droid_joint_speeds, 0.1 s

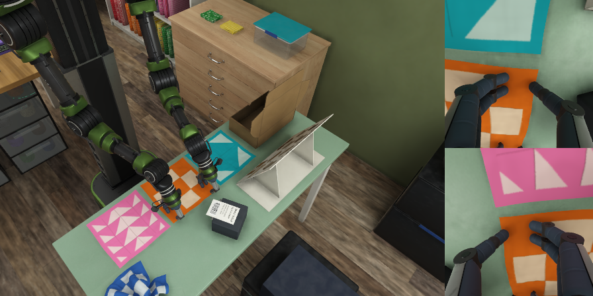R joints -14 16 68 -12 -45 -160, 613 -108 17, 0 0 -100, -100 0 0, 31, tips 0 -24 146, 12 24 146, -12 24 147. L joints -17 18 65 -15 -45 -156, 618 79 17, 0 0 -100, 100 0 0, 31, tips 0 25 145, 12 -24 147, -12 -24 147. Torso joints 723. Base. Camera 1191 -434 1204, -45 46 -77, 70 71 2

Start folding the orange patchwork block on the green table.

[0.02, 0.00, 0.03, 0.02, -0.03, -0.03, 0.74, 0.000, 0.000, 0.000, 0.000, 0.000, 0.000, 0.000, 0.000, 0.000, 0.00, 0.01, -0.05, -0.01, 0.04, 0.01, 0.75, 0.000, 0.000, 0.000, 0.000, 0.000, 0.000, 0.000, 0.000, 0.000, -0.001, 0.000, 0.000, 0.00]
